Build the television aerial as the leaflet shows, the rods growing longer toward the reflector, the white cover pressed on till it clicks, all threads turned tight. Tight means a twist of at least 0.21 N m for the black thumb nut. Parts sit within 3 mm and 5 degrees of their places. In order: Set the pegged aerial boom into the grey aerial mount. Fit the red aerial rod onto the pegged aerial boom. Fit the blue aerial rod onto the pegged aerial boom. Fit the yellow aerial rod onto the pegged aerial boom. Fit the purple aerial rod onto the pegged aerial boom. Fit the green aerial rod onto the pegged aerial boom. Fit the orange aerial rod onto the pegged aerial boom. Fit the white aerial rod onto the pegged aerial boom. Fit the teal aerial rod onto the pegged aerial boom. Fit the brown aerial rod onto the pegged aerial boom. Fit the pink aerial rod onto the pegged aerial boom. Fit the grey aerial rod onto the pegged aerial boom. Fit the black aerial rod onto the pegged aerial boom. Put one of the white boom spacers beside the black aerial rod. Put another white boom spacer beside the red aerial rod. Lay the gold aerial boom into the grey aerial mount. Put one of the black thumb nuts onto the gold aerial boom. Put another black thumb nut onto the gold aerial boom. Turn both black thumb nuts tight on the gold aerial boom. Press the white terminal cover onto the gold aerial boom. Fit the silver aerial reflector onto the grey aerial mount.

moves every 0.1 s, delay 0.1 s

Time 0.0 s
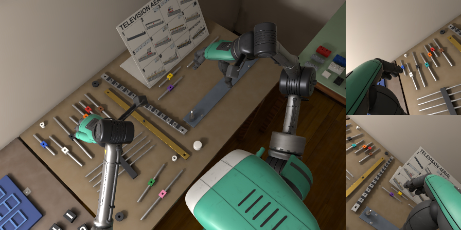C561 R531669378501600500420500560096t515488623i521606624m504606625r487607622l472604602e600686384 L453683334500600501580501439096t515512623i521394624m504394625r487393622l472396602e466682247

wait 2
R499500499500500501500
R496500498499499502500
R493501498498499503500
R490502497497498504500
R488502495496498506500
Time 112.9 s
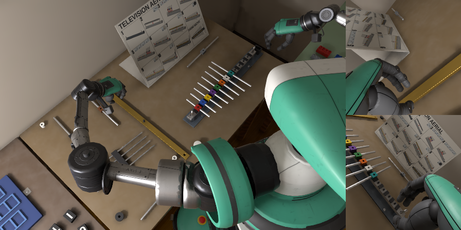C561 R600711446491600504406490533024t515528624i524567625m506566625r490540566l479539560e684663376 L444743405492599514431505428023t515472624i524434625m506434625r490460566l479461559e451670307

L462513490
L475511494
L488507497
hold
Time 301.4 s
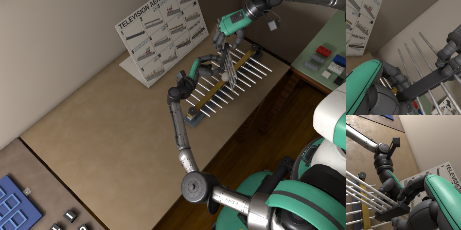C561 R547686420499600501401499485030t515524624i524569625m506569625r490541566l479539560e653657427 L545710421599500517517500401018t515471624i524438625m507437625r490457556l478458551e522717307

hold
Rt500505500i500495500m500495500
hold
Rt500505500i500495500m500495500
Rt500505500i500495500m500495500
Rt500504500i500495500m500495500
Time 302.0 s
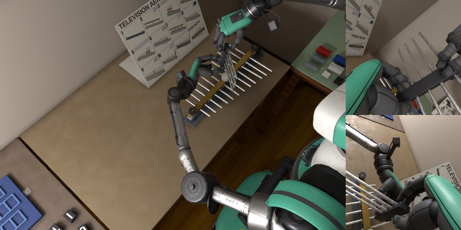C561 R547686420499600501401499485021t515529625i524564625m506565625r490541566l479539560e653657427 L545710421599500517517500401018t515471624i524438625m507437625r490457556l478458551e522717307

Rt500505500i500495500m500495500
Rt500505500i500495500m500495500
Rt500505500i500495500m500495500
Rt500501500i500499500m500499500
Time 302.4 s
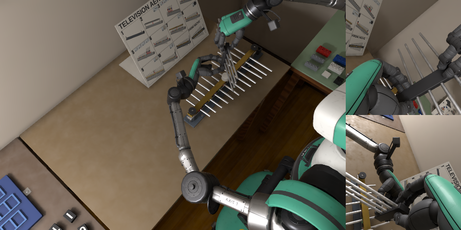C561 R547685420499600501401499485010t515534625i524559626m506559626r490541566l479539560e653657427 L545710421599500517517500401018t515471624i524438625m507437625r490457556l478458551e522717307

Rt501508497i499497498m500497498l500501499 Lt504474490i498513496m499512495
Rt501515494i498494497m499495496r500500497l500500498
Rt502518493i498492497m499492496l500500497
Rr500500497l501500497
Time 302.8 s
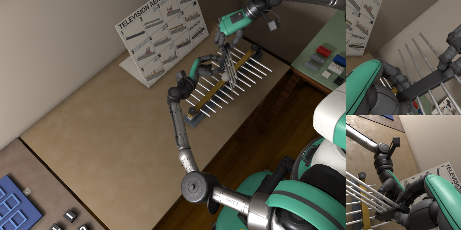C561 R547686420499600501401499485007t515536624i524558625m506558625r490541564l479539558e653657427 L545710421599500517517500401018t515471624i524438626m507437625r490457556l478458551e522717307

Ri499491497r500500497
Rl501501498
Rr500500497l500500498
hold
Rt501516495r500500497l500500498 Lt503480494i498511497m499510496
Lt501493498i499504499m500503499
Lt500501500i500499500m500499500
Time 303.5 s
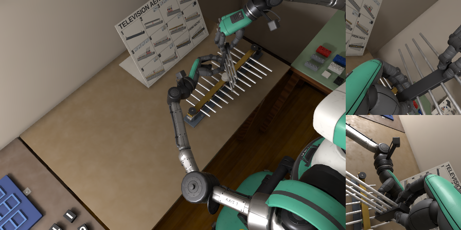C561 R547686420499600501401499485007t515536624i524558625m506558625r491540559l479539553e653657427 L545710421599500517517501401019t515471624i524438626m507437626r490457556l478458551e522717307

Rr499501498l500501499 Lt500501500i500498500
Lt500501500i500498500m500498500
Lt500501500i500498500m500498500
Rr500501499l500501499 Lt500505500i500493500m500494500r500501501l500501501
Lt500506500i500492500m500493500r500501502
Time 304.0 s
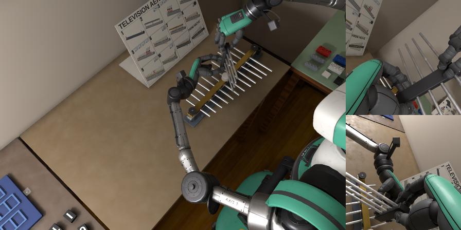C561 R547686420499600501401499485007t515536624i524558625m506558625r490541557l479540552e653657427 L545710421599500517517500401024t515473624i524435626m507435626r490457556l478458551e522717307

Lt500504500i500494499r500502506l501502505
Lm499498499r500501504l501501504
Lr500503504l501502504
Li499500500r500501505l500500504
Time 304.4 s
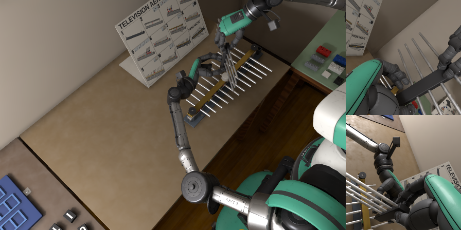C561 R547686420499600501401499485007t515536624i524558625m506558625r490542556l478541551e653657427 L545710421599500517517500401035t514478624i524428625m507428626r490459560l478460554e522717307

hold
Ll501500502
Ll501500501
Lr500500501
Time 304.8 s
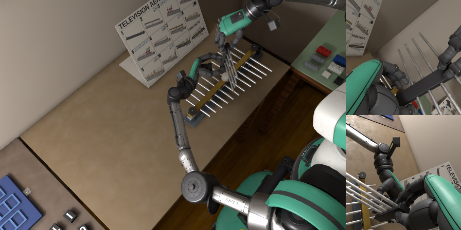C561 R547686420499600501401499485007t515536624i524558625m506558625r490542556l478541551e653657427 L545710421599500517517500401035t514478624i523428625m506428625r490460565l479461559e522717307

L499500499
L496500499
L491500498
L484499497
R502499501 L478499496
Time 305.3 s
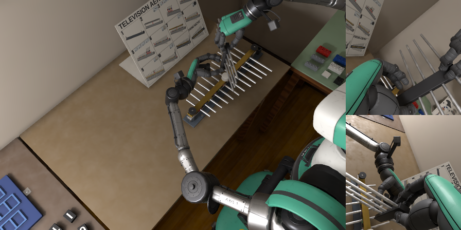C561 R547686420499600501401499485007t515536624i524558625m506558625r490542556l478541551e653657427 L544710420599500517517500401035t514478624i523428625m506428625r490460566l479461559e522716307

R508500508 L473499495
R515501516500499500500 L474498496
R525503527500497500500 L490496498e502499505
R533504535500495500500 L509492502e503504501
